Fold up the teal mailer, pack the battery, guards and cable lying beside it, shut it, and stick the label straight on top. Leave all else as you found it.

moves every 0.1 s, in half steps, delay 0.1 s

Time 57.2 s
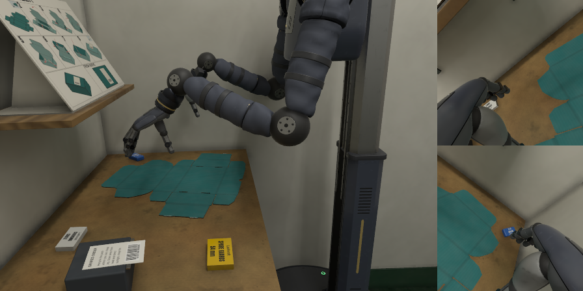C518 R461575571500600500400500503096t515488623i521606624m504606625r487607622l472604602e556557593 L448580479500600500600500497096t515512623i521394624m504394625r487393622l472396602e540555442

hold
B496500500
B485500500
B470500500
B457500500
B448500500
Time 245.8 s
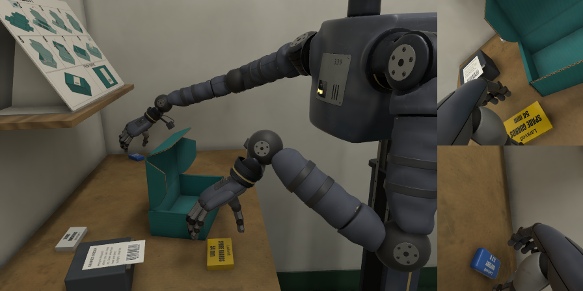C518 R408609583467586540422500437069t515505625i521588626m504589625r487589622l472591609e516544572 L496607417500600500600500503088t515505624i521402626m504402625r487402622l472401605e581599384

hold
R502498501 L500498500
R505496503 L504496502
L504496502
R502498501 L502498501
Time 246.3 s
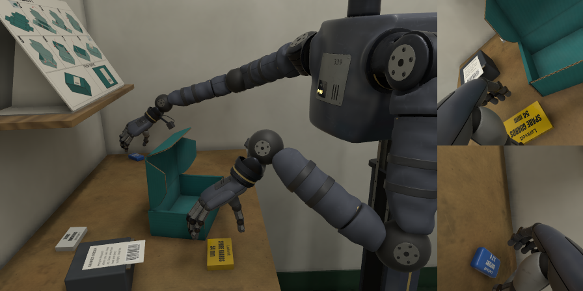C518 R408609584467586540422500437069t515505625i521588626m504589625r487589622l472591609e517544573 L496607417500600500600500503088t515505624i521402626m504402625r487402622l472401605e582599384

hold
hold
R500516500t500504500i500496500m500495500r500495500l500494500 L500524500t500495500i500504500m500505500r500504500l500502501
R499534502 L500548500500498500500
R500542500i500496500m500495500r500495500l500495500 L503552499t500496500i500504500m500505500r500504500l500502501
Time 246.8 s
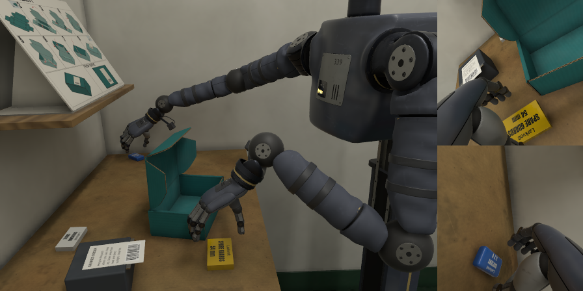C518 R408612584467586540422500437063t515508625i521585626m504585625r487585622l472585609e516546571 L496612417500600500600500503080t515501625i521405626m504406625r488405622l472403606e584599384

R498538499t500503500i500495500m500495500r500495500l500494500 L501542498t500496500i500504500m500505500r500504500l500503501
R500528500t500503500m500495500r500495500l500494500 L500530500t500496500i500504500m500505500r500504500l500503501
R500518500t500504500i500495500m500495500r500495500l500494500 L500518500t500496500i500504500m500505500r500504500
R500510500t500504500i500495500m500495500r500495500l500494500 Lt500496500i500504500m500505500r500504500l500506502
Rt500504500i500495500m500495500r500495500l500494500 Lt500496500i500504500m500505500r500504500l500511502
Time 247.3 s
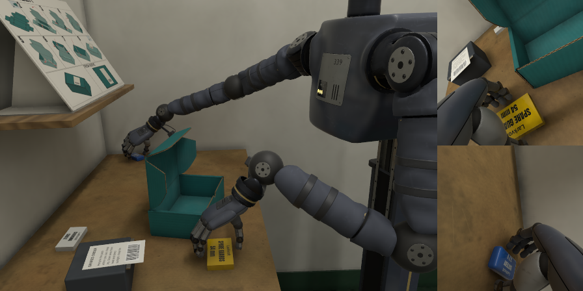C518 R408619584467586540422500437051t515512625i521578626m504578625r487578622l472577609e514550567 L496619417500600500600500504069t515495625i521411626m504413625r488411622l473407608e588599384

Rt500504500i500495500m500495500r500495500l500494500 Lt500496500i500504500m500505500r500504500
Rt500504500i500494500m500495500r500495500l500495500 Lt500496500i500504500m500505500r500505500l500506500
Rt500505500i500494500m500495500r500494500l500495500 Lt500496500i500504500m500505500r500505500l500505500
Rt500505500i500494500m500495500r500494500l500495500 L500502500t500496500i500504500m500505500r500505500l500505500
Rt500506500i500494500m500495500r500494500l500495500 Lt500496500i500504500m500505500r500505500l500505500
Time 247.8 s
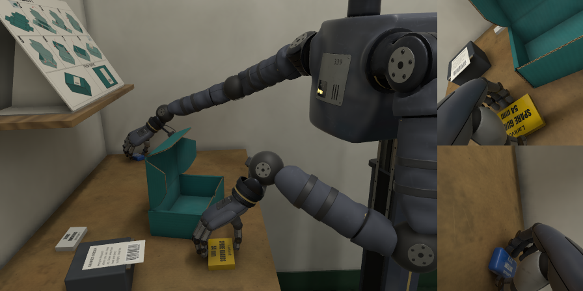C518 R408619584467586540422500437037t515518625i521570626m504571626r487569622l472568609e514550567 L496619417500600500600500504056t515490625i521417626m504420625r488418622l473421609e588599384

R500496500t500501500i500494500m499500500r500494500l500495500 L500498500t500501500i500505500m499500500r500505500l500505500
R500486500t500505499i500498499m500499499l500499500 L500488500i500505500r500505500l500505500
R500474500t500511498i500496499m500498499r500498500 L501476498i500505500r500505500l500505500
R501456498t500516497i500494498m500496499 L501458498i500506500r500505500l500505500
R501446498i500492498 L502446501i500506500m501500500r500506500l500505500
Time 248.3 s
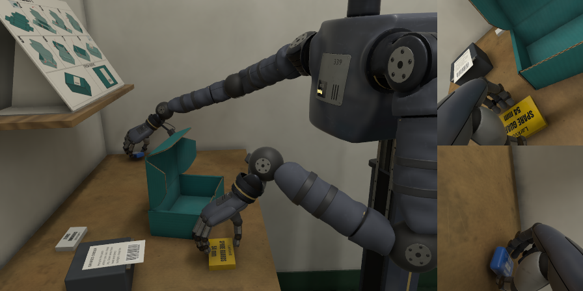C518 R408614584467586540422500437033t515521624i521569626m504569625r487563622l472565609e515547570 L496614417500600500600500504053t515491625i521425626m503420625r488426622l473428609e586599384

R502462501t501514497i499489497m500496499r500499500l501499500 L500462500i500506500r500506500l500505500
Rt501513498m500495499 L500488500i500506500r500506500l500505500
Li500506500r500506500l500505500
Rr500499500 Li500506500r500506500l500505500
R500498500 Li500506500r500506500l500505500
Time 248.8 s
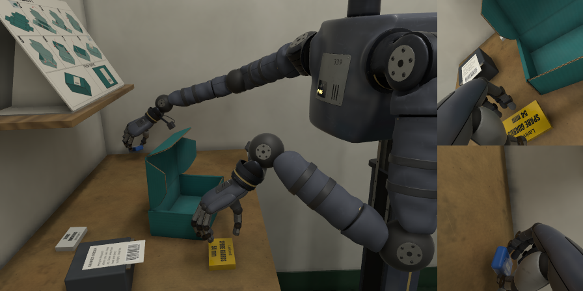C518 R408609584467586540422500437032t515521625i521569626m504568625r487562622l473564609e516545572 L496609417500600500600500504049t515491625i521435626m504420625r488435622l473436609e583599385

Li500506500r500506500l500505500
Li500506500r500506500l500505500
Li500507500r500506500l500505500
Li500507500r500506500l500505500
Li500507500r500506500l500505500
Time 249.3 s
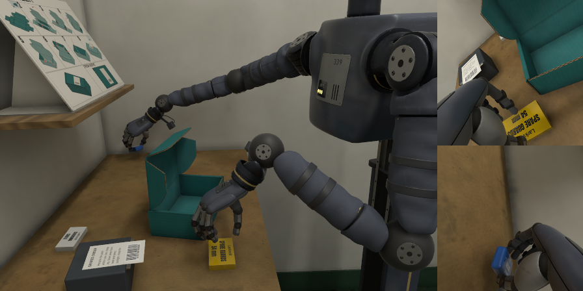C518 R408609584467586540422500437033t515521625i521569626m504568625r487562622l473564609e516545572 L496609417500600500600500504044t515491625i521444626m504420625r488445622l473444609e583599385

Lt500492500i500503499m500502500r500494499l500493500
Lt500486499i500505497m500504499r500493499l500492500
Lt500492500i500502500m500503500r500503500l499500500
Lt500491500m500505500r500504500l500505500
Lt500493500m500504500r500505500
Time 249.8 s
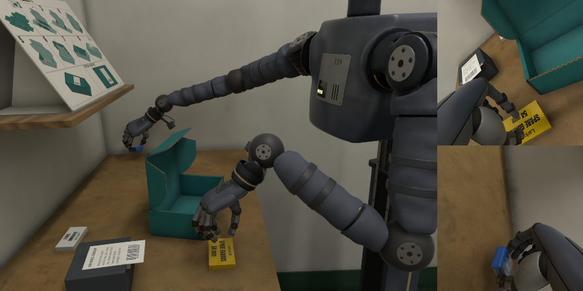C518 R408609584467586540422500437033t515521625i521569626m504568625r487562622l473564609e516545572 L496609417500600500600500504028t515480624i521449626m504424625r487446622l472443609e583599385

Lt500492500m500505500r500503500l500504500
Lt500493500m500505500l500503500
Lt500494500m500505500
Lt500494500m500505500
Lt499494500m500505500
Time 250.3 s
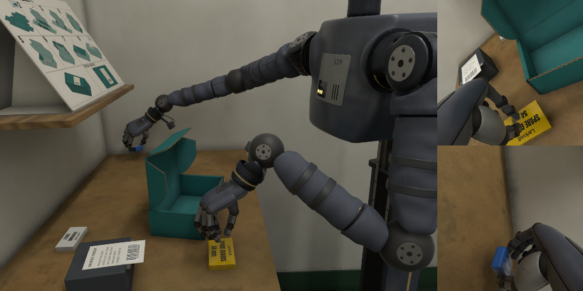C518 R408609584467586540422500437033t515521625i521569626m504568625r487562622l473564609e516545572 L496609417500600500600500504012t516469624i520452625m504432625r487449622l473447609e583599385

Lt499494500m500505500
Rt502514497 Lt500494500m500505500
Lt500494500m500505500
R506490483 L502502501t500507500i500486501m500498500r500487500l499487500
R520474450 L504506500t500517500i501481500m500488500r500478500l500483500
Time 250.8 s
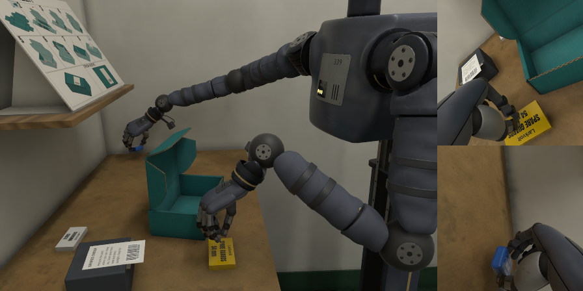C518 R409609583468586540422500437032t516521625i521569626m504568625r487562622l473564609e517544573 L496609418500600500600500504005t515463625i521448626m504439625r487446622l472445610e583599385

R537466422 L507506499t500525499i501470500m500484500r500473500l499477501
R548472408 Lt500527500i500471500m500482501r500475500l498473500
R553484403 Lt500525500i500472500m500479501r500475499l498474497
R553490403 L500502500m500482500r500484500l501483495
R550492404 Lm500487499r500491499l502492497
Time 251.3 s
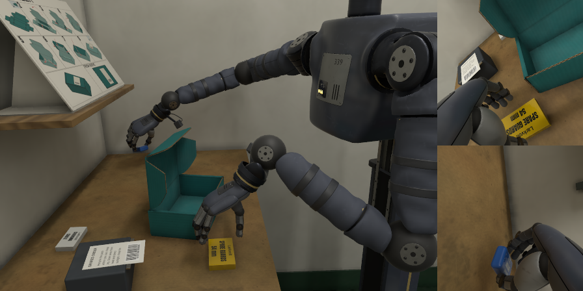C518 R421603559467586540423500437032t516521625i521569626m504568625r487562622l473564609e526538582 L497610417500600500600500504078t515500625i521406626m504410626r487406622l471407608e585599385

R553492403e508496506 Li500498499r500497500
R553490403
R553490403
R541494422
R521496461
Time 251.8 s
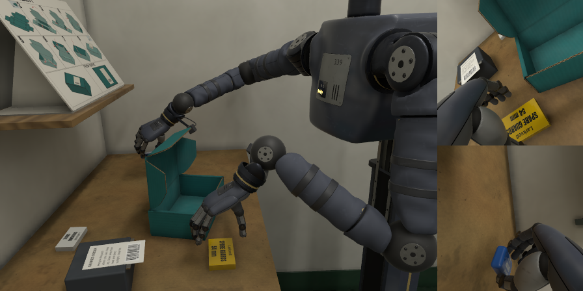C518 R435601534467586540423500437032t516521625i521569626m504568625r487562622l473564609e527539582 L497610417500600500600500504084t515503625i521404625m504404625r487403622l472404607e585599385

hold
hold
Rt500513497
hold
hold
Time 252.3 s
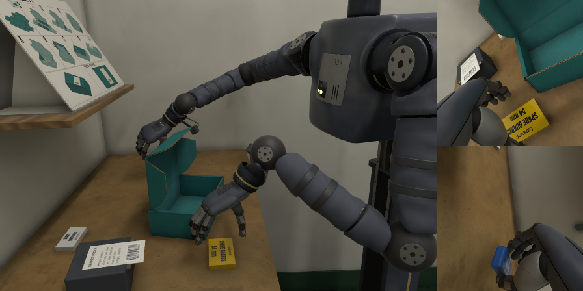C518 R435600533468586540422500437032t516521624i521569626m504568625r487562622l473564609e527539582 L497610417500600500600500504084t515503625i521404625m504404625r487403622l472404607e585599385

hold
hold
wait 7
L498514499t500497500i500506500m500505500r500504500l500505502
L497530496500498500500
L499538497i500506500m500505500r500504500l500505502
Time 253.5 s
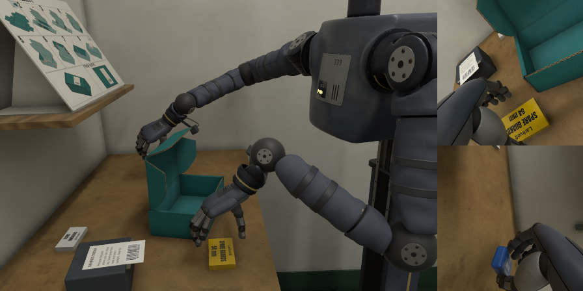C518 R435601533468586540422500437032t516521624i521569626m504568625r487562622l473564609e527539582 L497613417500600500600500504078t515500625i521409625m504407625r487406622l473408608e586599385

L501538498t500497499i500506500m500505500r500505500l500505501
L500530500i500506500m500505500l500504500
L500518500t500496500i500506500m500505500r500505500l500504500
L500508500t500494500i500506500m500505500r500505500l500504500
Lt500494500i500505500m500505500r500505500l500505500
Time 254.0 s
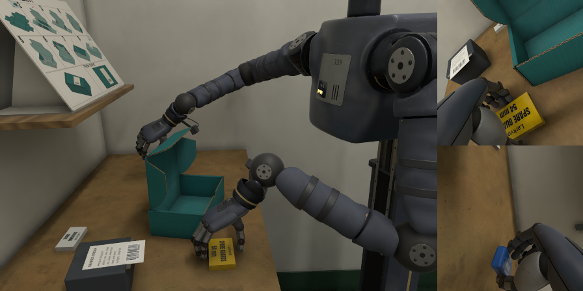C518 R435600533468586540422500437032t516521624i521569626m504568625r487562622l473564609e527539582 L497620417500600500600500505064t515495624i521418625m504415625r487413622l473415609e589599385

Lt500495500i500505500m500505500r500505500l500505500
Rt499513498m501495498 Lt500495500i500505500m500505500r500505500l500504500
Lt500499500i500500501m500505500r500505500l500504500
Li500499500m500505500r500505500l500504500
Lt500498500i500501500m499500500r500507500
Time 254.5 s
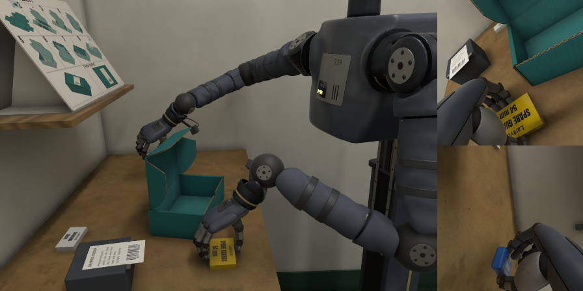C518 R435600533468586540422500437033t514521625i521568626m504568625r487562622l473564609e527539582 L497620417500600500600500505056t515492624i521420626m504421626r487421622l473423609e589599384

L501498498t500492500i500504499m500500499
L501488498t500486499i500506499m500501499r500501500
L500476500t500485499i500507499m500503499r500503499
Rt501514497m500496498 L500458500
L500446500t500486499i499508499m500505499l500501500
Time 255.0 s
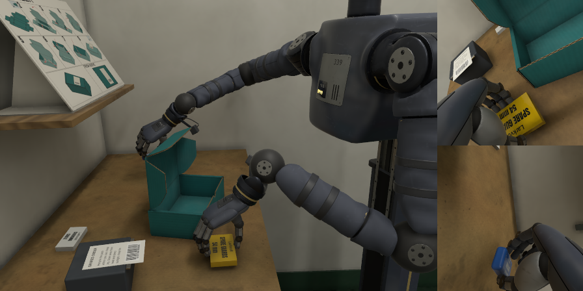C518 R435600533468586540422500437033t514520625i521568626m504568625r487562622l473564609e527539582 L497615417500600500600500505053t515490624i521422625m504421625r487423622l473424609e587599385

L500462500m500504500
hold
hold
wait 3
Rt502514498
L502500501
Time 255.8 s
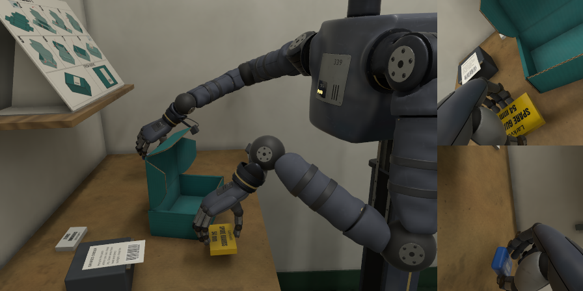C518 R435601533468586540422500437033t515521624i521568626m504568625r487562622l473564609e527539582 L497610417500600500600500505053t516490624i521422625m504422625r487423622l473425609e584599385

hold
hold
hold
L491468496500508500500
L481442493500516500500
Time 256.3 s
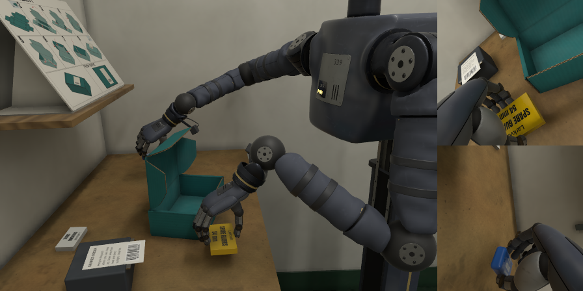C518 R435600533467586540422500437033t515521625i521568626m504568625r487562622l473564609e527539582 L496606417500600500600500501053t516490624i521422625m504422625r487423622l473425609e582599385

L469450490500524500500
L462472486500532500500
L459482485500534500500t499486499i500507499
L459484483500534500500
L459484485500536500500
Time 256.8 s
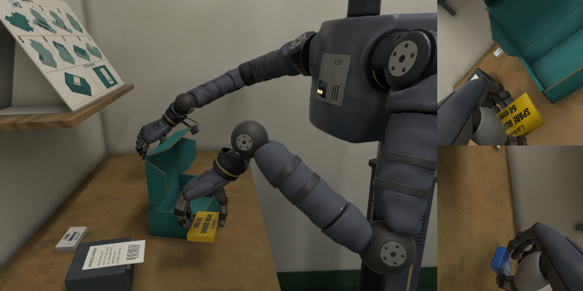C518 R435600533468586540422500437033t515521625i521568626m504568625r487562622l473564609e527539582 L486599414500600500597500474053t515490624i521422625m504422625r487423622l473425609e569594377

L462484486500532500500
L477490491502520501500
hold
L501500498
hold
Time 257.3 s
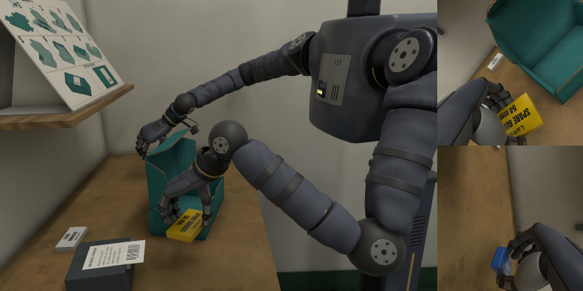C518 R435600533468586540422500437033t515521625i521568626m504568625r487562622l473564609e527539582 L481597412500600500591500459053t515490624i521422625m504422625r487423622l473425609e563591373

hold
hold
R499500497
R498498495 L502500496 B500500499
R498498495 L502500496500498500500 B500500497
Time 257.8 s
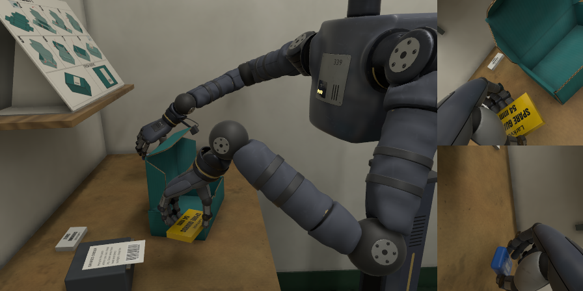C518 R435601532468586540422500437033t515521625i521568626m504568625r487562622l473564609e527540581 L481597411500600500591500459053t515490624i521422625m504422625r487423622l473425609e564591373

R498500495 L502498496 B499500494
R496500494500498500500 L502498496 B499500492
R494498490 L502500492498498499500 B499500490
R493498483500498500500 L503500488 B499500489
R490498480500496500500 L503500484500496500500 B498500487
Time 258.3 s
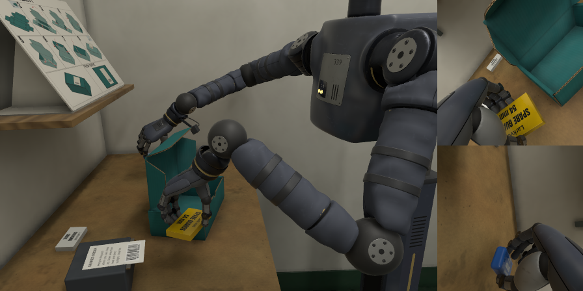C518 R436601535468586540421500438033t515521625i521568626m504568625r487562622l473564609e529541582 L480597413500600500591500458053t515490624i521422625m504422625r487423622l473425609e562591373

R488498474500494500500 L504500482 B498500486
R487500472 L505498480500496500500 B499500485
R483500470500496500500 L507498477500494500500 B499500483
R479500466500494500500 L506500474500494500500 B498500482
R480498464500492500500 L506500474500494500500t498485499m500504499r501502500 B497500481
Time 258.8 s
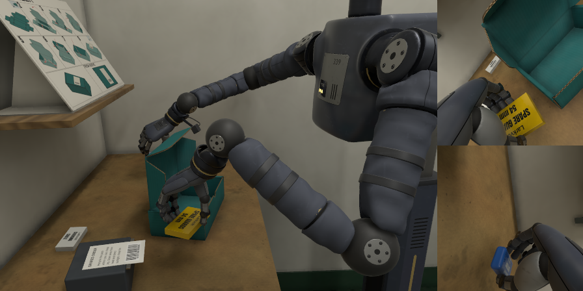C518 R437601537469586541420500439033t515521625i521568626m504568625r487562622l473564609e532544582 L479597414500600500590500456053t515490624i521422625m504422625r487423622l473425609e561591373

R481498460502492501500 L509500471500492500500 B498500480
R479498457501492503500 L510500469500492500500 B498500478
R475498455499492502500 L509500467500492500500 B498500478
R474500452498492499500 L509500467500492500500 B497500477
R474500452500492500500 L509500462500492500500 B497500477
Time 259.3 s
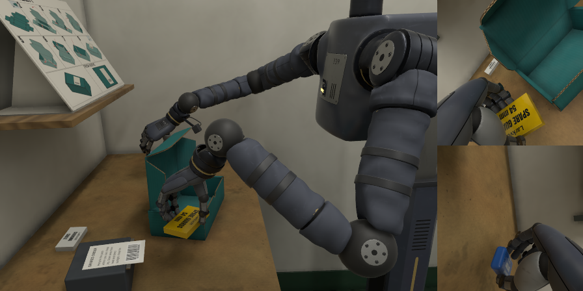C518 R438601539469586541420500440033t515521625i521568626m504568625r487562622l473564609e535548581 L479597416500600500590500456053t514490624i521422625m504422625r487422622l473425609e559591372

R473498450500492500500e465504472 L511500463500492500500t501486499i501507500 B497500476
R474498448500490500500 L511498463500490500500 B498500476
R471498449500490500500t501514497m500497500 L509500462500490500500 B498500476
R472500447500490500500 L510500460500490500500 B497500476
R472498447499490502500 L512500461498490499500 B497500476
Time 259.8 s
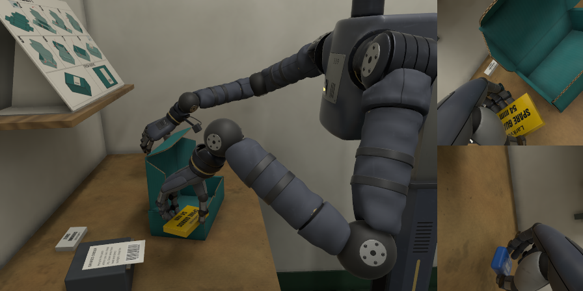C518 R438601539470586541420500440032t516521625i521569626m504568625r487562622l473564609e538550578 L479597416500600500590500456053t514490624i522422626m504422625r488422622l473425609e559590370

R472498447499490502500 L512498461500492500500 B497500477
R472498447500492500500 L510500460500492500500 B498500477
R472498447500492500500 L510500460500490500500 B498500478
R473500450500490500500 L509500462500490500500 B498500479
R474500452500490500500 L511500463498492499500 B497500480
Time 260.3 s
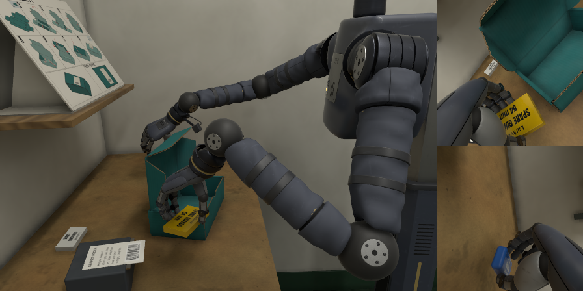C518 R438601539469586541420500440032t516521625i521569626m504568625r487562622l473564609e540552574 L479597416500600500590500456053t514490624i522422626m504422625r488422622l473425609e558589369

R476498453499492502500 L512498466498492499500 B497500480
R478498454501492503500 L511500468500492500500 B498500481
R477498456502492501500 L508500469500492500500 B499500483
R476500458500492500500 L508500469500492500500t502485499i499507499 B498500484
R479500461500494500500 L507500470500494500500 B498500486
